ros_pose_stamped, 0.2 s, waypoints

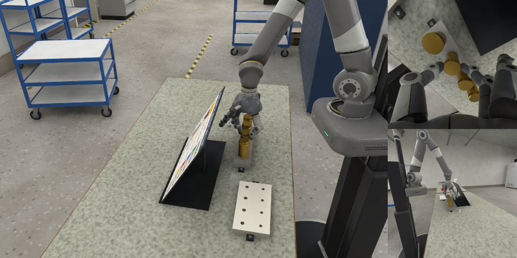R 404 -100 114, 0 0 -100, 63 -78 0, 35, tips 0 -31 176, 30 108 170, 0 27 178, -30 96 176. Base. Camera 652 1032 854, -3 -84 -54, -100 4 -2
pose: {position: {x: 0.4042, y: -0.0997, z: 0.1141}, orientation: {x: 0.944, y: 0.331, z: 0.000, w: 0.002}}
gripper: {position: 0.0349}
thumb: {thumb_x: 0.0000, thumb_y: -0.0310, thumb_z: 0.1758}
index: {index_x: 0.0303, index_y: 0.1079, index_z: 0.1703}
middle: {middle_x: 0.0000, middle_y: 0.0272, middle_z: 0.1779}
ring: {ring_x: -0.0303, ring_y: 0.0955, ring_z: 0.1759}
base: {forward: 0.0000, left: 0.0000, turn_left: 0.000}

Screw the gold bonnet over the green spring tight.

pose: {position: {x: 0.4051, y: -0.0990, z: 0.1136}, orientation: {x: 0.944, y: 0.331, z: 0.000, w: 0.002}}
gripper: {position: 0.0388}
thumb: {thumb_x: 0.0000, thumb_y: -0.0340, thumb_z: 0.1758}
index: {index_x: 0.0303, index_y: 0.1090, index_z: 0.1696}
middle: {middle_x: 0.0000, middle_y: 0.0297, middle_z: 0.1779}
ring: {ring_x: -0.0303, ring_y: 0.0949, ring_z: 0.1760}
base: {forward: -0.0005, left: -0.0001, turn_left: 0.000}
